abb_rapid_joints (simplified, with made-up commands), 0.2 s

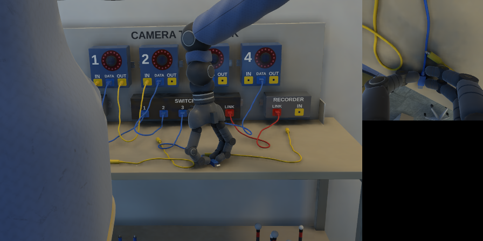R joints 97 54 -126 108 -69 -4 -155, 629 -434 805, -11 -10 -99, 46 -88 4, 11, tips 0 -18 159, 15 15 160, -15 16 161. Torso joints 748. Camera -501 -284 1294, 95 -5 -30, -6 -100 -3
MoveAbsJ [97.4,54.0,-125.9,108.1,-69.0,-3.7,-155.4], v10, fine, tool0;
g_MoveTo 10.7;
Set_thumb [0.0,-18.2,159.0];
Set_index [15.2,14.5,159.9];
Set_middle [-15.2,15.5,160.5];
Set_torso [748.3];

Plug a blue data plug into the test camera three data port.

g_MoveTo 10.5;
Set_thumb [0.0,-19.8,158.9];
Set_index [15.2,9.5,160.0];
Set_middle [-15.2,16.3,159.3];
